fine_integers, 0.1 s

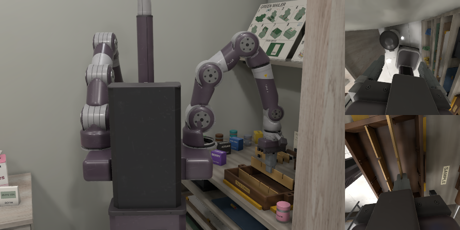R 63 -460 84, 0 0 -100, 34 -94 -1, 3. L 430 162 133, 0 0 -100, 0 -100 0, 94. Base. Camera -1270 -67 605, 97 -2 -22, -2 -100 -1
6258,-46024,8398,-30888,-5457,41,279,43014,16244,13284,-31409,0,21,9400,0,0,0

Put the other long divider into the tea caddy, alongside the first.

6327,-46008,7809,-30926,-5536,64,0,43011,16215,13292,-31414,1,30,9400,-6,4,4
